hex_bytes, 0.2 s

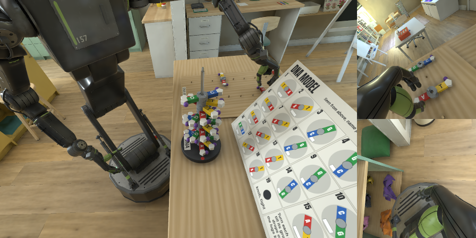R -377 762 461, 70 48 53, -4 77 -64, 96, tips 15 -12 123, 21 106 124, 4 106 125, -13 107 122, -28 104 102. L 364 451 642, 1 100 -9, -100 1 -7, 29, tips 15 -25 124, 24 -69 125, 6 -69 125, -10 -41 66, -21 -39 60. Base. Camera 1307, -6 71 70, 100 8 0

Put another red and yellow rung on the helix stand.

8008008008008008000008008008008008008008008008008008008008008008007E47FA8BE7F77F57F2B28800800800800800800800800800800800800800800800800800800
